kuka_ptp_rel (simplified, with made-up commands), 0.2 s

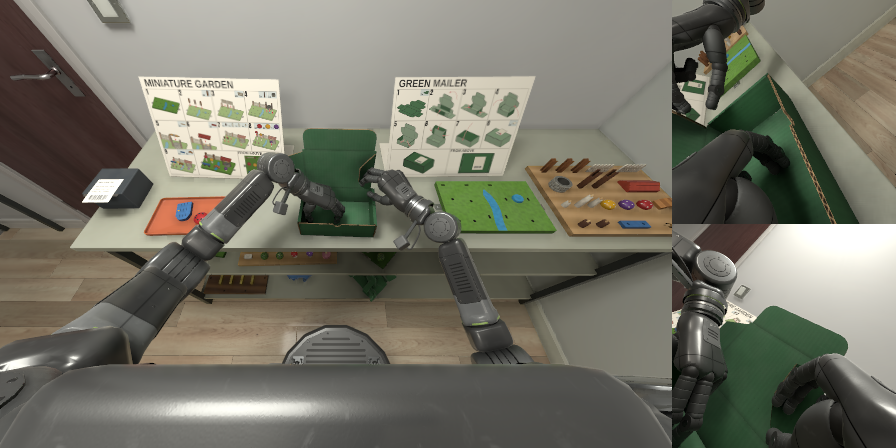R joints 7 18 -12 109 66 -31 -43, 502 -90 914, 59 49 -64, 49 41 77, 21, tips 15 29 124, 24 65 125, 6 65 125, -10 40 66, -21 39 60. L joints 44 19 -44 83 69 -79 -51, 466 39 817, 1 0 -100, 0 100 0, 63, tips 15 -8 124, 23 -86 125, 6 -86 125, -10 -41 66, -21 -39 60. Torso joints 304. Base. Head 0 55. Camera 75 1 1382, 55 0 -84, 0 -100 0

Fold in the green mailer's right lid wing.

R: PTP_REL {A1 1.63, A2 7.55, A3 1.75, A4 0.60, A5 6.70, A6 -6.93, A7 1.10}
R: GRIP(21.6)
L: PTP_REL {A1 -0.03, A2 0.05, A3 0.02, A4 0.08, A5 0.01, A6 0.00, A7 0.01}
